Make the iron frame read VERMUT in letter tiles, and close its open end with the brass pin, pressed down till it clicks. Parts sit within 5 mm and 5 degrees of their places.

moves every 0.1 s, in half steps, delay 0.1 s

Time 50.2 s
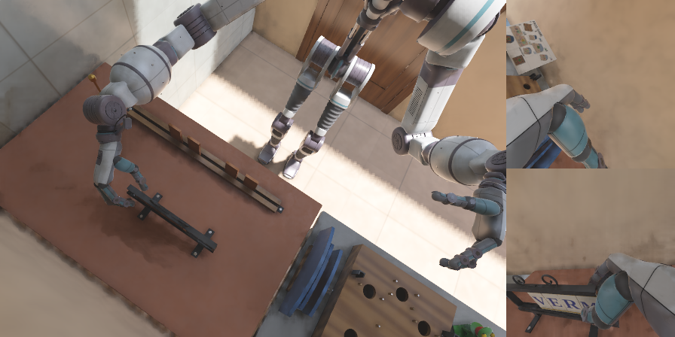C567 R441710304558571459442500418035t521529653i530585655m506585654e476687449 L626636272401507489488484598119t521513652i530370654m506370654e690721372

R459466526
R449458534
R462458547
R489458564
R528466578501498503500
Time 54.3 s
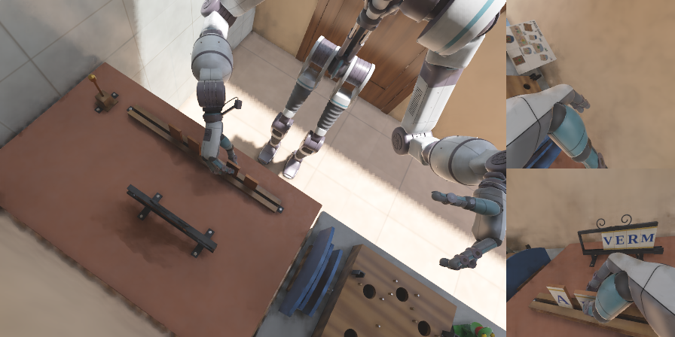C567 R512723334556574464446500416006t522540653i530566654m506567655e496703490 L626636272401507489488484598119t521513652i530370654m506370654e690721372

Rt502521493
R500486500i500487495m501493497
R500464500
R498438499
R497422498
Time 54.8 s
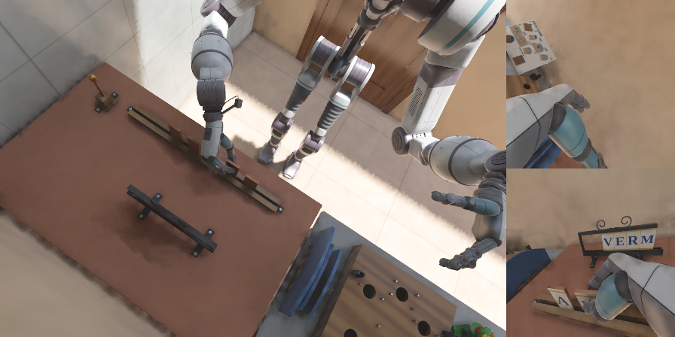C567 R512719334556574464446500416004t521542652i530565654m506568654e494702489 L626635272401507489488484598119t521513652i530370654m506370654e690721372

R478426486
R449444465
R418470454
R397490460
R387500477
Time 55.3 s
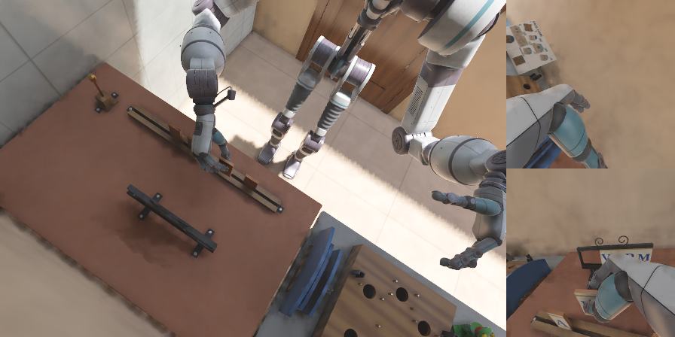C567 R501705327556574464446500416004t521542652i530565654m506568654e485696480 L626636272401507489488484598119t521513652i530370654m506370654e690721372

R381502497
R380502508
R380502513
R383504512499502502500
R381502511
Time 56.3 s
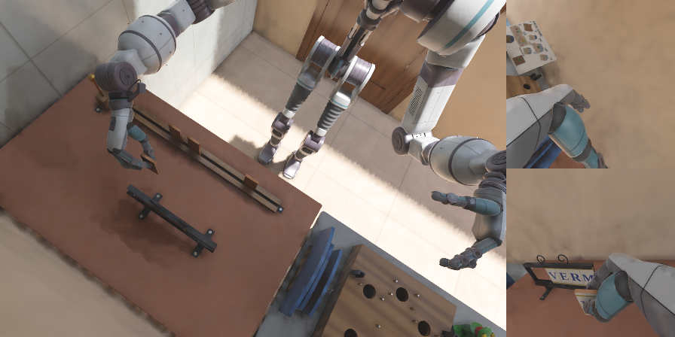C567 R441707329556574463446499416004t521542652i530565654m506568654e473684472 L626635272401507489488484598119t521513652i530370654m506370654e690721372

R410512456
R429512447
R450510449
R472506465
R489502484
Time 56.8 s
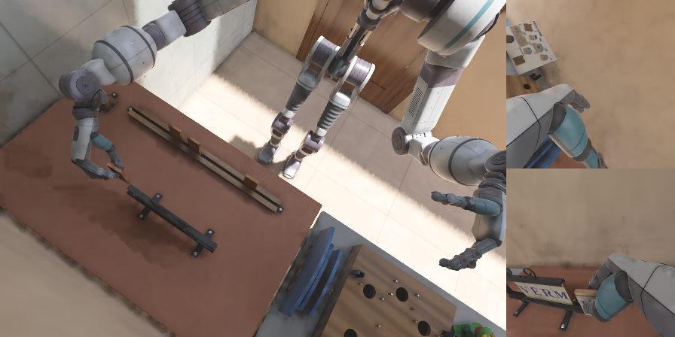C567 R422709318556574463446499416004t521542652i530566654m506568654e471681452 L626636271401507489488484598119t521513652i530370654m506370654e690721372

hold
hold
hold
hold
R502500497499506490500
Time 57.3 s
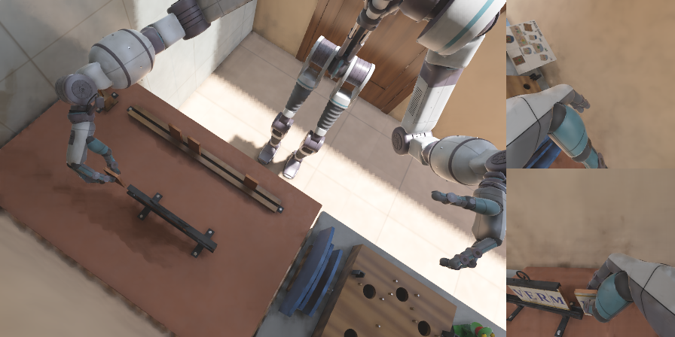C567 R422710317555574462445499417004t521542652i530566654m506568654e471681452 L626635272401507489488484598119t521513652i530370654m506370654e690721372

R505500492498512484500
R515502488499510487500
R523500484
R528498482
R528498482
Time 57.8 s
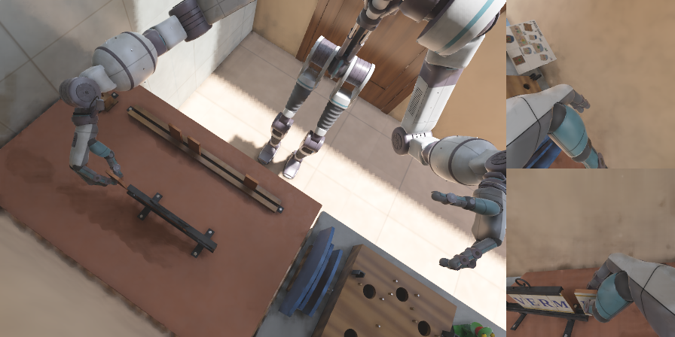C567 R425710315559570459440503420004t521542652i530566654m506568654e473683452 L626635272401507489488484598119t521513652i530370654m506370654e690721372

R525500483t503520493
R523500484
R516504489
R508506495
hold
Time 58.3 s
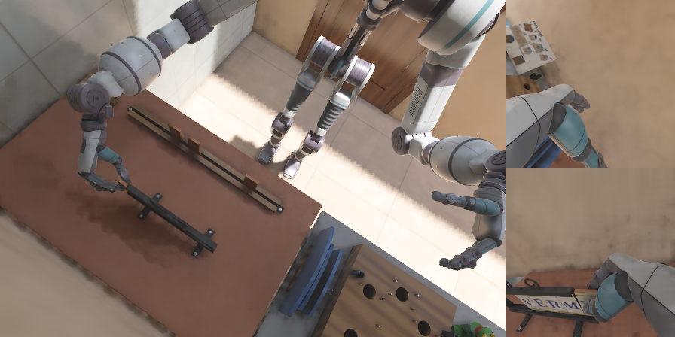C567 R430710311558570459440502420004t522543652i530566654m506568654e474685451 L626635272401507489488484598119t521513652i530370654m506370654e690721372

R500502500
hold
hold
hold
R503500499
R507500497499500502500
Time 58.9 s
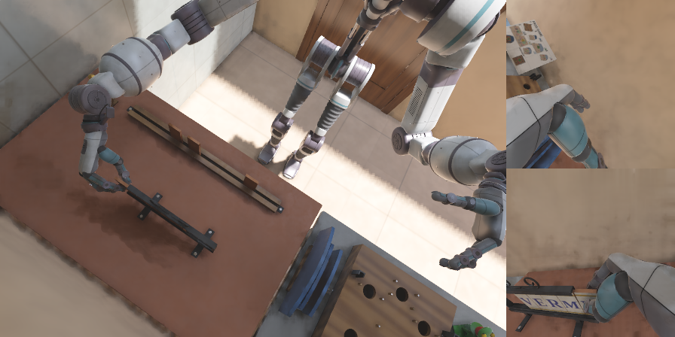C567 R430710311558570459440502420004t522543652i530566654m506568654e474685451 L626635272401507489488484598119t521513652i530370654m506370654e690721372

R516500489
R528500482
R536500478
R537500476
R534500477500500500500
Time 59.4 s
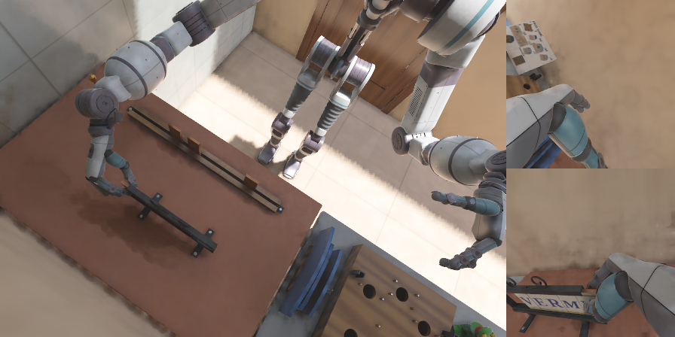C567 R437710307558570459440501420004t522543652i530566654m506568654e475686450 L626636272401507489488484598119t521513652i530370654m506370654e690721372

R532500480
R519500489
hold
R501500498
hold
hold
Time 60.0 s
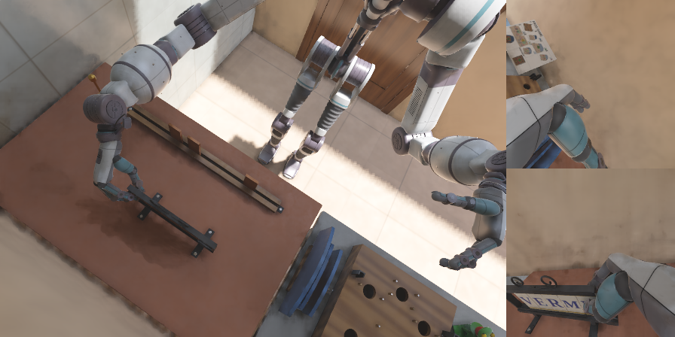C567 R441710304558571459440501420004t522543652i530566654m506568654e476687449 L626635272401507489488484598119t521513652i530370654m506370654e690721372

hold
Rt502510497i499493497m500496498
Rt501500500i500499500m500499500
Rt500499500i500501500m500501500
hold
Rt500500499i500501500m500501500
Rt500499500i500501500m500502500
Rt500496500i500506500m500506500
Rt500491501i500513500m500511500
Rt500489501i500515500m500513500
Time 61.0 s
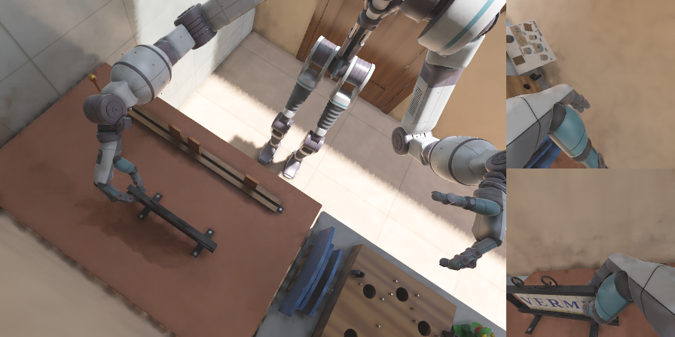C567 R441710304558570459441501420017t522537653i530573655m506575654e476687449 L626635272401507489488484598119t521513652i530370654m506370654e690721372

Ri500512500m500511500
Rt500496500
Rt500499500
Rt500501500
Rt500502500
R491494506
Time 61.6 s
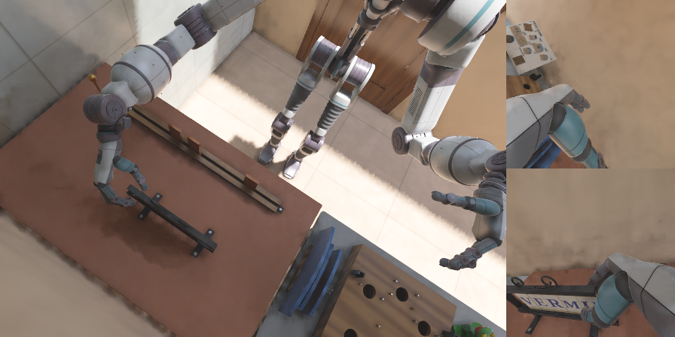C567 R441710304558570459440501420035t522530653i530585655m506586654e476687449 L626635272401507489488484598119t521513652i530370654m506370654e690721372

R476482515
R460468524
R453460532
R456460546502500501500
R466464564502498501500e477476554
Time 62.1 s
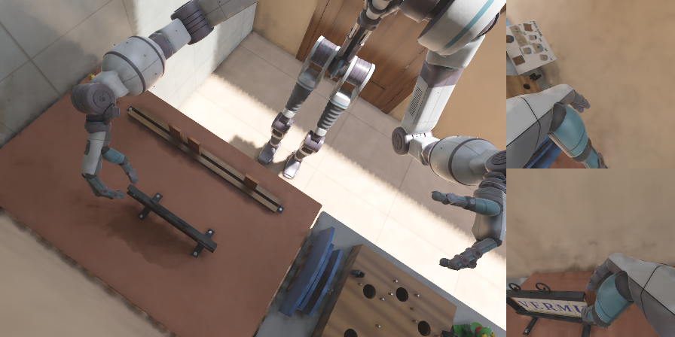C567 R432703311557571459440501420034t522531653i530585655m506586654e473683453 L626636272401507489488484598119t521513652i530370654m506370654e690721372

R489476583501498503500
R512492599501496503500
R530500608501496503500
R535504608502496501500
R536506609503496502500
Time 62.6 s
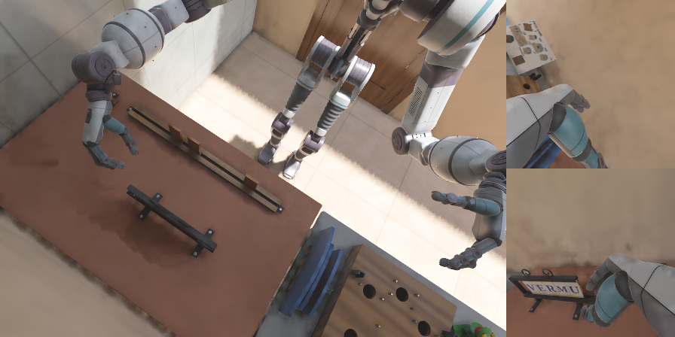C567 R435701335556573460442500419034t522531653i530585655m506586654e471681478 L626635272401507489488484598119t521513652i530370654m506370654e690721372

R535506608503494502500
R535508608501494503500
R535508608502494501500
R538512603502494501500
R538518592
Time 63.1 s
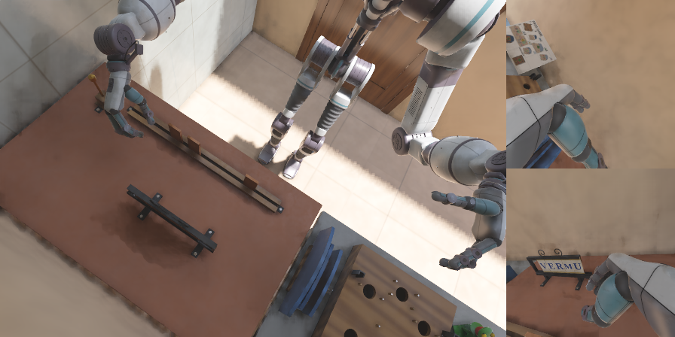C567 R444702362555575463445500417034t522531653i530585655m506586654e476675507 L626635272401507489488484598119t521513652i530370654m506370654e690721372

R538528574
R532528554501498498500
R523520531
R511512512
hold
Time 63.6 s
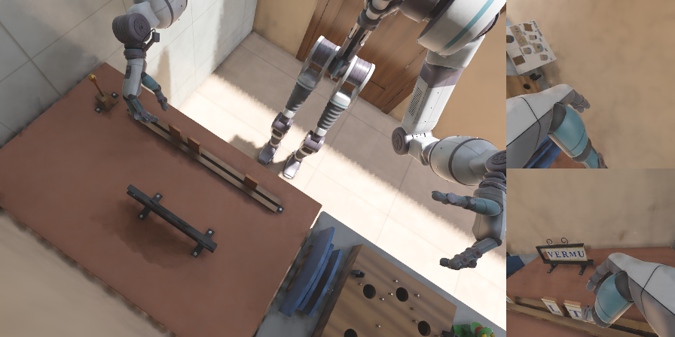C567 R451708374555575464446500416034t522531653i530585655m506586654e483675519 L626635272401507489488484598119t521513652i530370654m506370654e690721372

hold
hold
R499500502
hold
hold
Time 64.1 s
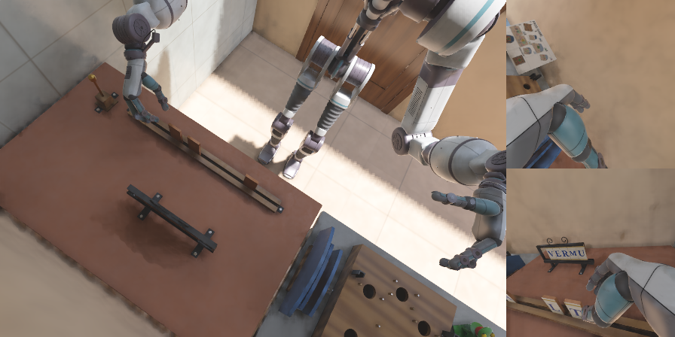C567 R450708374556575464446500416034t522531653i530585655m506586654e483675519 L626635272401507489488484598119t521513652i530370654m506370654e690721372

hold
R510512492t500503500i500496500m500497500
R519526486t500505500i500495500m500495500
R527540480i500495500
R530544479t500504500i500494500m500495500
R533546478t500504500i500495500m500495500
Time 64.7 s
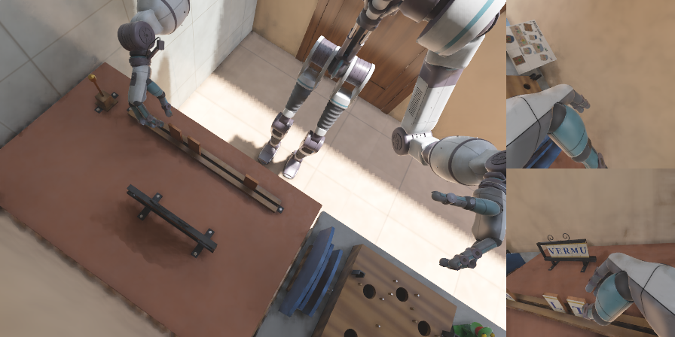C567 R454713371556575465446500416025t522535653i530580655m506581654e484677517 L626636272401507489488484598119t521513652i530370654m506370654e690721372

R533544478t500504500i500494500m500495500
R528538482t499504500i500494500m499495500
R523530486t499504500i500494500m499495500
R513518492t500504500i500494500m500495500
Rt500504500i500494500m500495500
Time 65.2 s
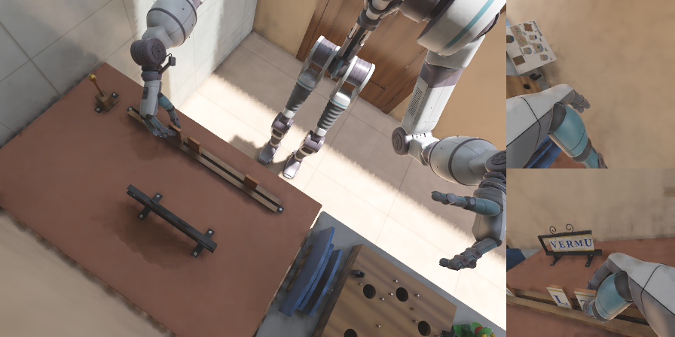C567 R461723367556575465446500416011t521541653i530571655m505573655e487683515 L626635272401507489488484598119t521513652i530370654m506370654e690721372

Rt500505500i500494500m500495500
Rt500499500i500499499m500495500
Rt500502499i499496498m500499499
Rt501511497i499492497m500498498
Rt502520494i499488496m501496497
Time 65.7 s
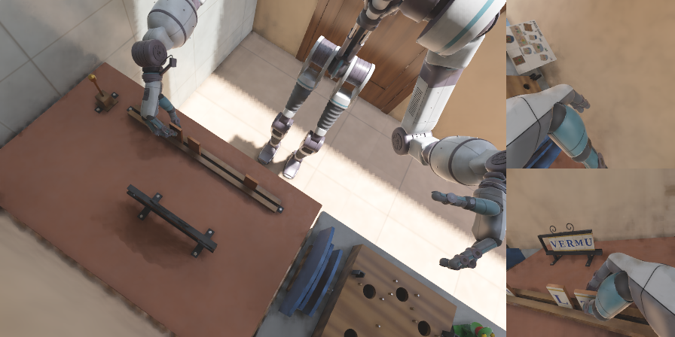C567 R461723366556575464446500416006t521542654i530567655m506569654e487683514 L626636272401507489488484598119t521513652i530370654m506370654e690721372

Rt502524492i499485495m501494497
Ri499485494
R500488500m500493497
R500464500
R498436499
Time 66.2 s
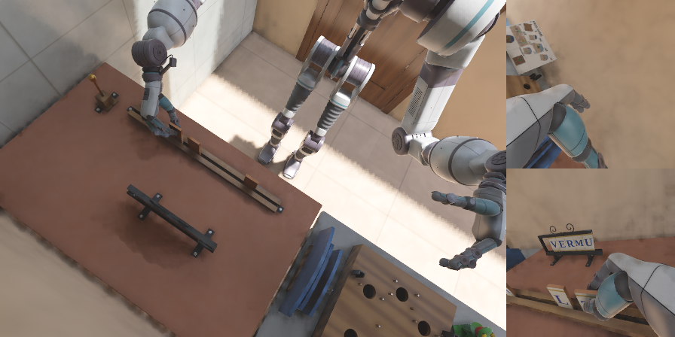C567 R461720366556575464446500416004t521543653i529566655m506569654e486682515 L626636272401507489488484598119t521513652i530370654m506370654e690721372

R497418498
R481426481
R453448451
R429476426500500500500
R415492414
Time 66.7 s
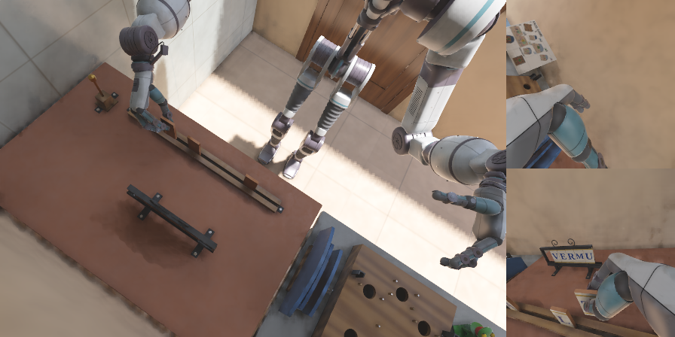C567 R453706358555575465446500416004t521543653i529566655m506569654e478678506 L626635272401507489488484598119t521513652i530370654m506370654e690721372

R415502411
R416504412
R419504412499502502500
R424506411
R432510410
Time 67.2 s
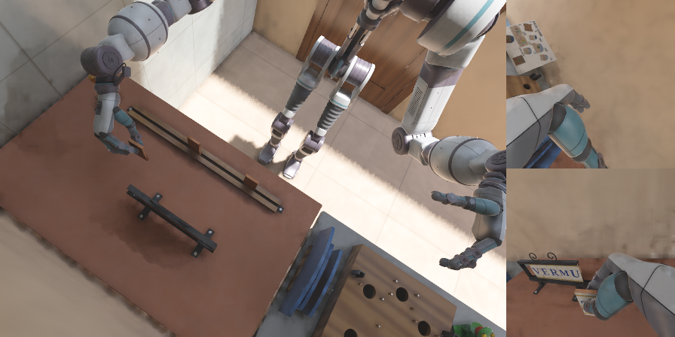C567 R433706336556575465446500416004t521543653i529566655m506569654e471681476 L626635272401507489488484598119t521513652i530370654m506370654e690721372

R440512409
R452512419
R466510435
R479508458
R491504480
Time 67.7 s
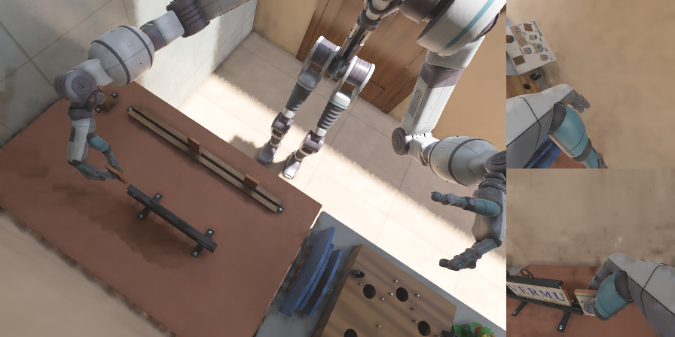C567 R422709319556575464446500416004t521543653i529566655m506569654e470681455 L626636271401507489488484598119t521513652i530370654m506370654e690721372

R498502496499502502500
hold
hold
hold
R505504496497508493500
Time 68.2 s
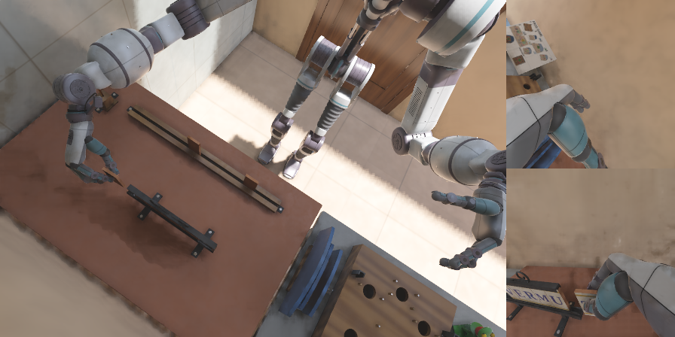C567 R421709318555575464445500416004t521543653i529566655m506569654e470680452 L626635272401507489488484598119t521513652i530370654m506370654e690721372

R509504494496512488500
R518506490498510489500
R523500486
R526500481
R526500481
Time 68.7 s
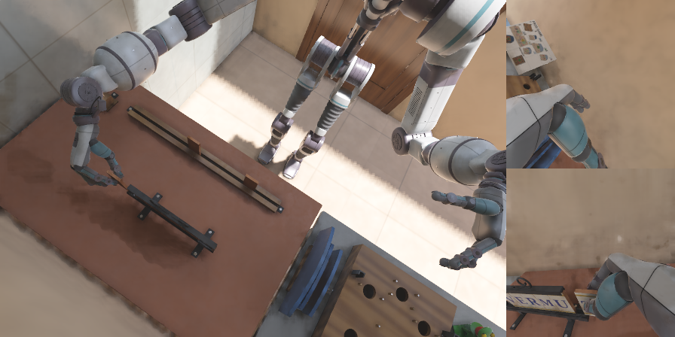C567 R425709315557571459440502420004t521543653i529566655m506569654e472683453 L626635272401507489488484598119t521513652i530370654m506370654e690721372

R526498481
R524500485
R515504491
R507506497
hold
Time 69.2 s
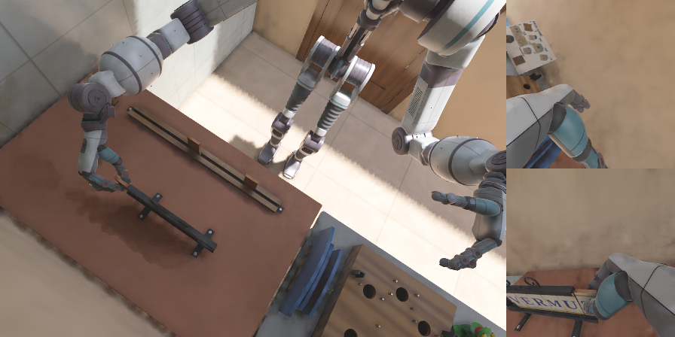C567 R430710311557571459440502420004t521544653i529566655m506569654e473685452 L626636272401507489488484598119t521513652i530370654m506370654e690721372

hold
Rm500495498
hold
R501502498
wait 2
R503502499500498500500
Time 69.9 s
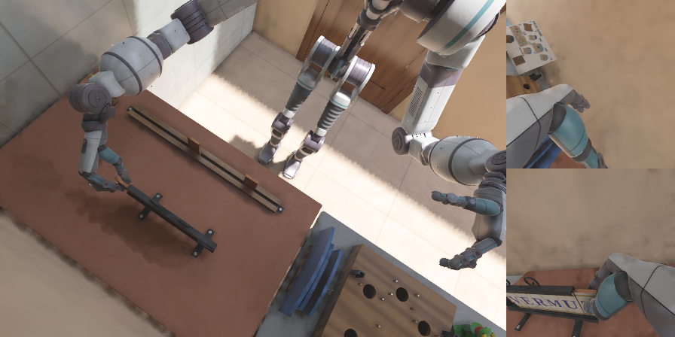C567 R430710311557571459440502420004t521544653i529567655m505569654e474685452 L626635272401507489488484598119t521513652i530370654m506370654e690721372

R505502496
R518502488500498500500
R529502481
R538502475
R538502475502500501500
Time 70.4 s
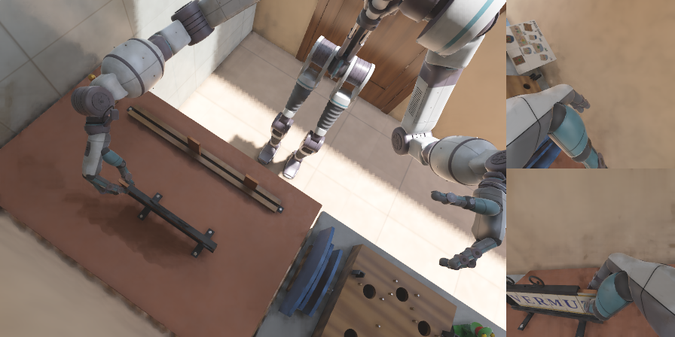C567 R435710308557571460442502419004t521544653i529567655m505569654e474686450 L626636272401507489488484598119t521513652i530370654m506370654e690721372

R537502476
R533502478
R521502485
hold
hold
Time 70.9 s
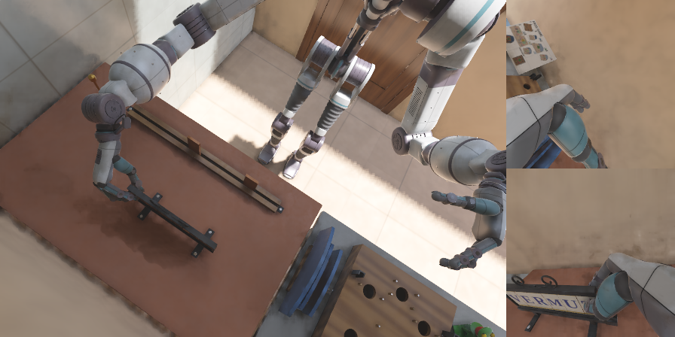C567 R441710305557572461442502419004t521544653i529567655m505569654e476687449 L626636272401507489488484598119t521513652i530370654m506370654e690721372

R501502498
hold
Rt501511497i501492497m500497499
Rt501500500i500499500m500499500
Rt500499500i500501500m500501500
hold
Rt500500499i500501500m500501500
Rt500499500i500501500m500502500
Rt500496500i499505500m500506500
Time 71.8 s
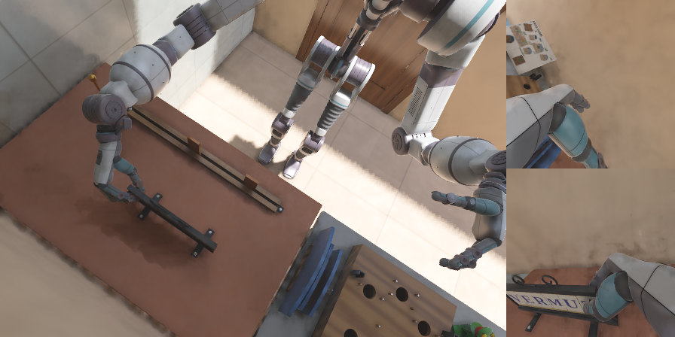C567 R441710304557572461442502419008t521541653i529569655m505570654e476687449 L626635272401507489488484598119t521513652i530370654m506370654e690721372

Rt500492500i500513499m500509500
Rt501490500i500514499m500511500
Rt501490500i501513500m501511500
Rt501490500i501511500m501511500
Rt500493500
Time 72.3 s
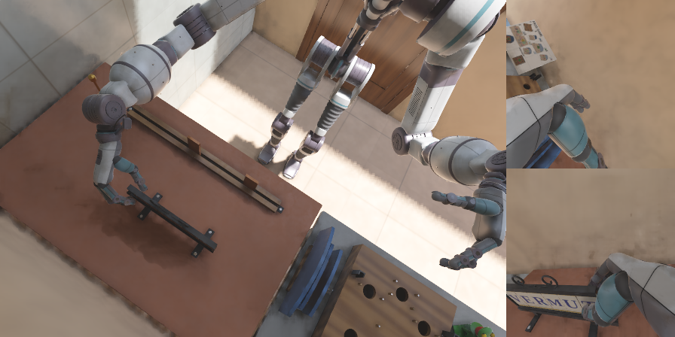C567 R441710304557572460442502419034t521530653i529584655m506584654e476687449 L626635272401507489488484598119t521513652i530370654m506370654e690721372

Rt500497500m500505500
hold
hold
hold
R491494506
R476480515
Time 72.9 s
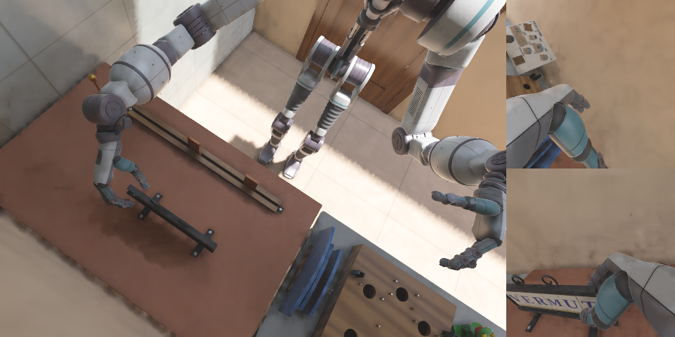C567 R441710304557572460442502419044t521525653i530590654m506590654e476687449 L626635272401507489488484598119t521513652i530370654m506370654e690721372

R459466526e479474515
R451456532
R446456546503502502500
R448460562505508503500
R451470583510514507500
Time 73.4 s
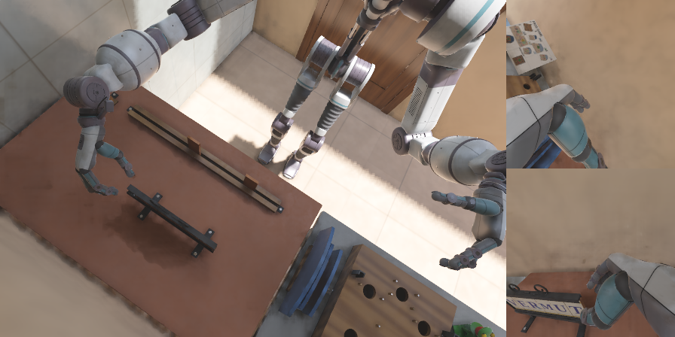C567 R429700314555573460440502420044t521525653i530590654m506591654e470680455 L626636272401507489488484598119t521513652i530370654m506370654e690721372

R457478599513520509500
R461482608517524511500
R463486612518526512500
R463484612517526514500
R464486610518526512500
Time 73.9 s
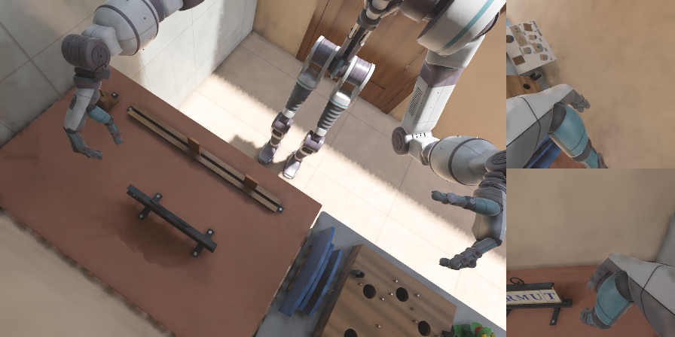C567 R418696341539583461424506435044t521525653i530590654m506591654e465671482 L626635272401507489488484598119t521513652i530370654m506370654e690721372

R465486609518526512500
R464486610518526512500
R464486610518526512500
R463486609518526512500
R464486608518524512500e507442571
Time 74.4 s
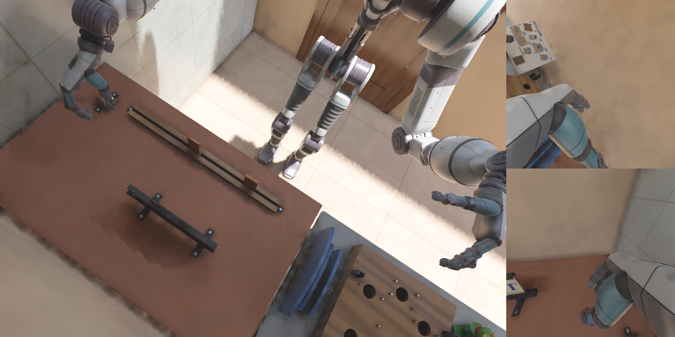C567 R408693369521592467411505456044t521525653i530590654m506591654e464654506 L626635272401507489488484598119t521513652i530370654m506370654e690721372

R464488608518524512500e516470560
R465492609520524510500e522486555
R463496609518524509500
R463500602513520509500
R464514593511514505500
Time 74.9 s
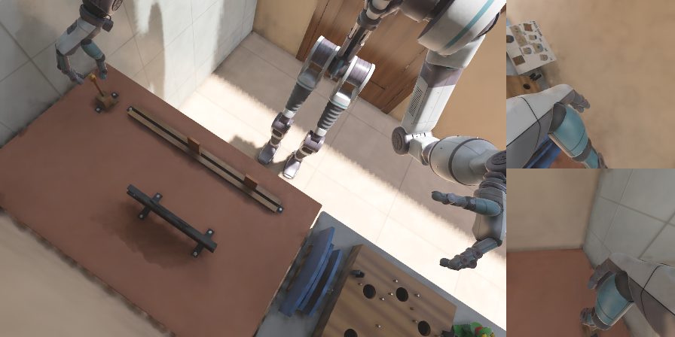C567 R399691395507597476403501475044t521525653i530590654m506591654e470650520 L626635272401507489488484598119t521513652i530370654m506370654e690721372

R468522579509508504500
R473524561506504502500
R483522541
hold
hold
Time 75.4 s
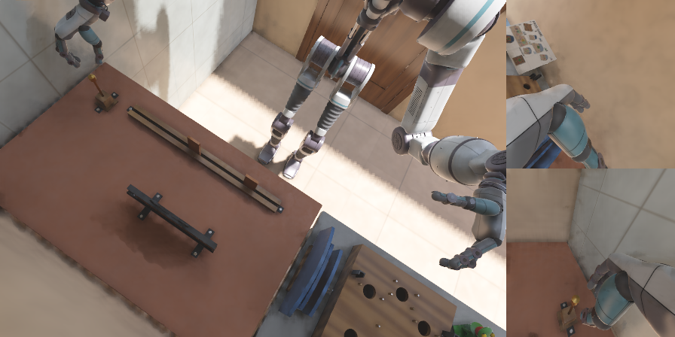C567 R393695409505598479402500479044t521525653i530590654m506591654e476655525 L626635272401507489488484598119t521513652i530370654m506370654e690721372

hold
R500500500
hold
hold
R504510483t500505500i500497500m500497500
R509520468t500507500i500495500m500495500
